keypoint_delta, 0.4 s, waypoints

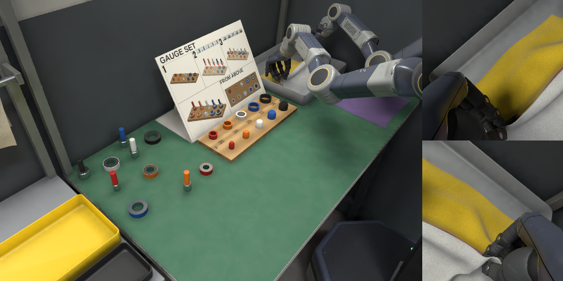R 420 715 1378, 7 99 -14, -75 14 64, 0, tips 15 40 124, 21 51 126, 3 50 125, -13 47 121, -28 49 109. L 289 715 1246, 19 98 -4, 59 -15 -80, 0, tips 16 -30 123, 21 -43 123, 4 -42 123, -12 -47 121, -28 -88 110. Base. Camera 1602, 0 65 76, 100 0 0

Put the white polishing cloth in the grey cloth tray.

R491502508504499498504499498t506537479i498477489m502491495r500501500l500500500 L493502506502499500502499500t503468486i497517491m501505496r500500500l500499500 B500500500
